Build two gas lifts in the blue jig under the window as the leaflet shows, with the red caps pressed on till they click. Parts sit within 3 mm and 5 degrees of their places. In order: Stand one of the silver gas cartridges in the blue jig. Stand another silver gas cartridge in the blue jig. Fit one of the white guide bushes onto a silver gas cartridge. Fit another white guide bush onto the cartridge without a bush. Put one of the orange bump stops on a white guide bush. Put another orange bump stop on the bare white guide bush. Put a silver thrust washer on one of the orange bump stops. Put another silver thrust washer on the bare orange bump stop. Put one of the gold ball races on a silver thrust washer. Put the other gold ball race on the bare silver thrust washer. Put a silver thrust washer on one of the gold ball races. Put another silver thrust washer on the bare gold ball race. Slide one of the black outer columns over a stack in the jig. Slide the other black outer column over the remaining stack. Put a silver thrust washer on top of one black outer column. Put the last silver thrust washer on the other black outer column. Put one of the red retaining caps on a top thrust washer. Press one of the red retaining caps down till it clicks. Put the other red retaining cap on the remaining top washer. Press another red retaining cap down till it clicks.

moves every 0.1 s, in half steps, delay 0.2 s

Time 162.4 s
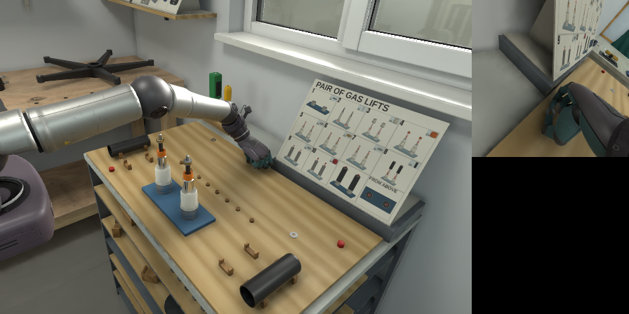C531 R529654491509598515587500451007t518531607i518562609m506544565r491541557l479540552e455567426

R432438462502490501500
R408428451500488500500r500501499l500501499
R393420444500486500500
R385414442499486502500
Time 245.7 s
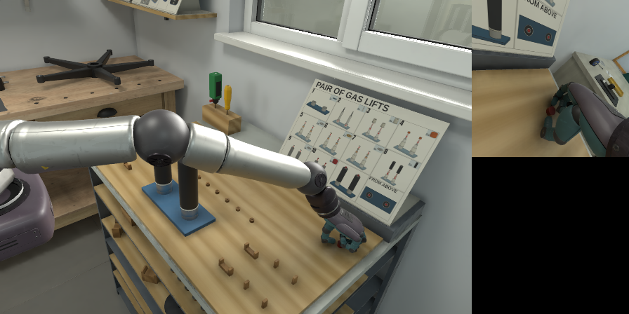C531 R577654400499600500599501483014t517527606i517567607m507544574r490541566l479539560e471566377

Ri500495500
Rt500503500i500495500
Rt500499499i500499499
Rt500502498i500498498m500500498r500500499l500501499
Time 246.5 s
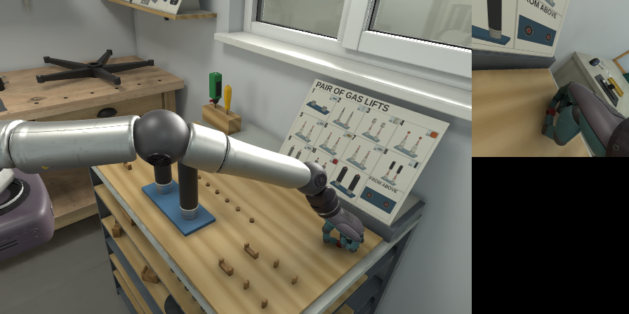C531 R577653400499600500599501483006t518531605i518560607m507544572r490541564l479539558e471566377

Rm500500497l500500498
Rt499503499i501494498m500500497r500500497l500500498
hold
R498496499m500500497r500501497l500501498
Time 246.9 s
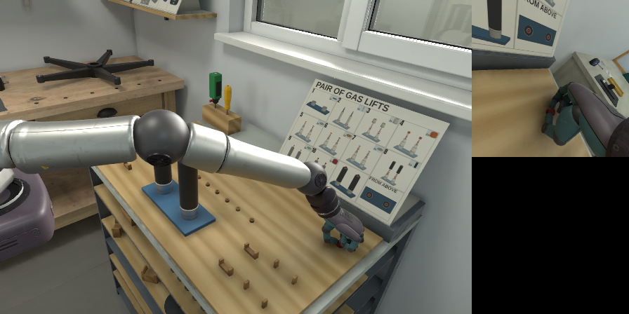C531 R577653400499600500599501483005t518532606i518560608m507544568r490540561l479540555e471566377

R497490501
R494478501m500500497l500501498
R478464505m500501498r499501498l500501498
R459454509
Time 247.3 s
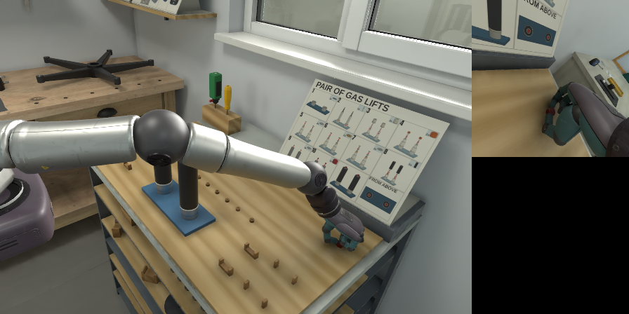C531 R577653400499600500599501483005t518532606i518560608m507544565r491541558l479541553e471566377

R429444514
R407438519
R388432524
R378430524e437360517
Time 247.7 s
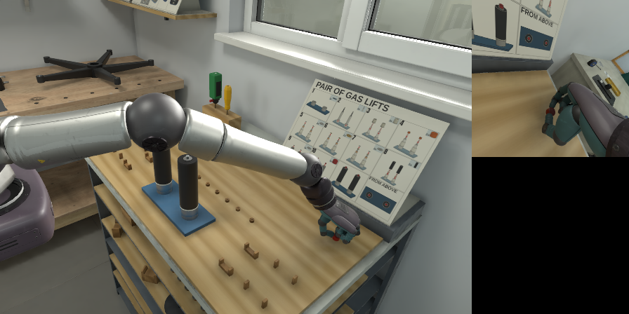C531 R572647401500600500599500483005t518532606i518560608m507545563r490542556l478542551e469556375

R373426524e428366521
R373424524e422376522
R376424523e417388519
R377424526e412396515
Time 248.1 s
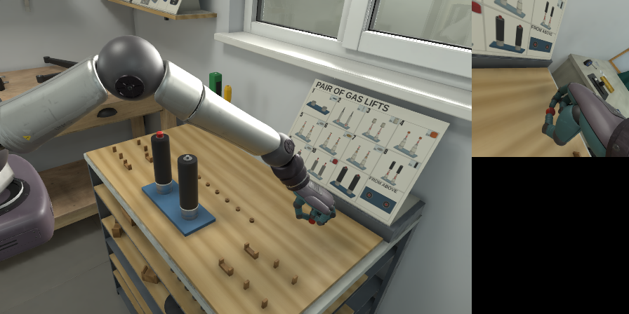C531 R554637405500600500599500483005t518532606i518560608m507545563r490542556l478542551e460534377

R378422524e408404510
R378422524
R378420524
R378422524
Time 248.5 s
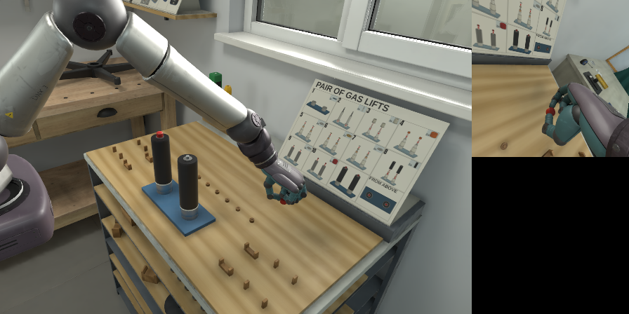C531 R535625409500600500598500483005t518532606i518560608m507545563r490542556l478542551e447516380

R378422524
R378424524
R376426523
R373430524
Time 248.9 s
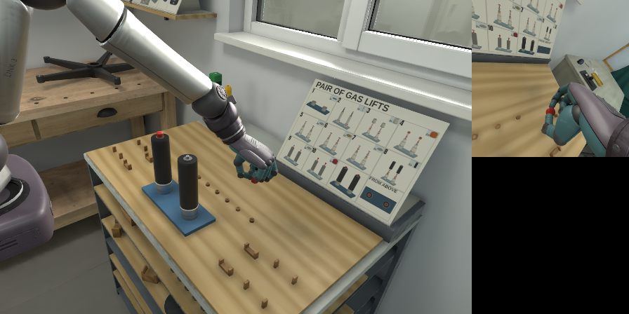C531 R516612413500600500598500483005t518532606i518560608m507545563r490542556l478542551e430503380

R372438526
R373448524
R382468522
R394488518
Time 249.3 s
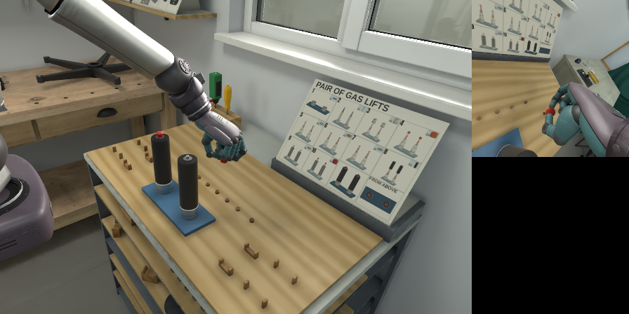C531 R494600417500600500598500483005t518532606i518560608m507545563r490542556l478542551e408493378

R421508512
R451518507
R475516503
R490510501
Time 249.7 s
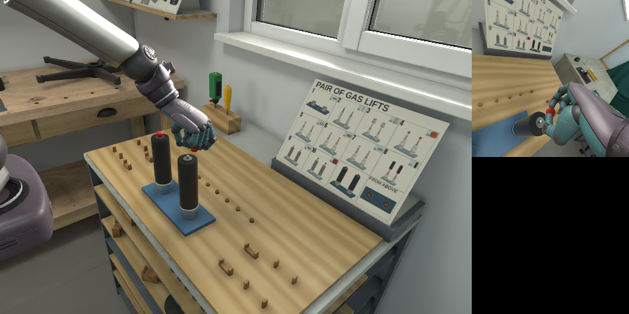C531 R480598420500600500598500483005t518532606i518560608m507545563r490542556l478542551e398491377

hold
hold
hold
hold
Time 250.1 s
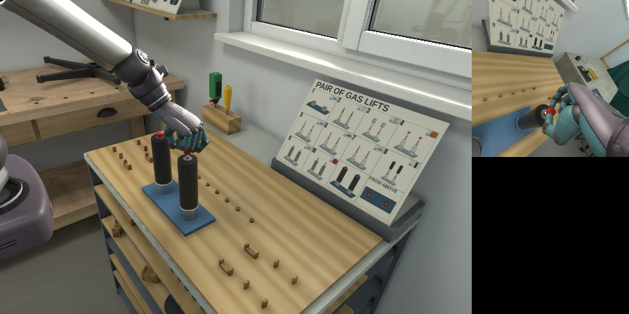C531 R477600420500600500599500483005t518532606i518560608m507545563r490542556l478542551e398491377

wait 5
R502500497
hold
hold
R499500497t500502499i501494496r500501500
hold
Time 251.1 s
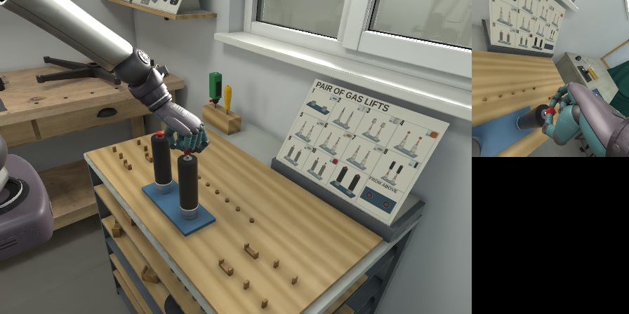C531 R477600420499600500599501483005t518532606i518560608m507545563r490542556l478542551e398491378

hold
R499500497
R498504499
R498508499
R497510498
